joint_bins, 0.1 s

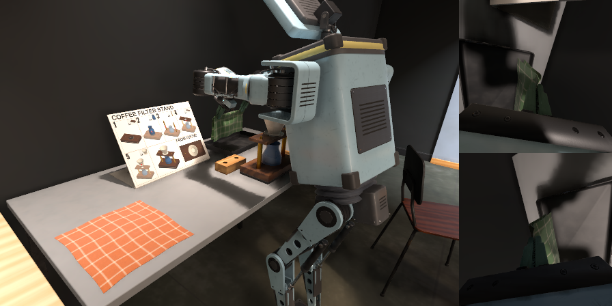R joints 119 28 -113 78 -96 52 -46, 666 -163 182, 45 11 -88, -87 -17 -47, 2. L joints 107 14 -94 81 -119 81 -8, 613 54 181, 45 10 -89, 87 18 46, 2. Torso joints 466. Base. Camera -523 932 531, 71 -60 -36, -64 -77 4

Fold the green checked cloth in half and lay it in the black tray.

127 128 128 125 127 126 127 7 128 125 127 124 126 127 128 7 128 128 128 128
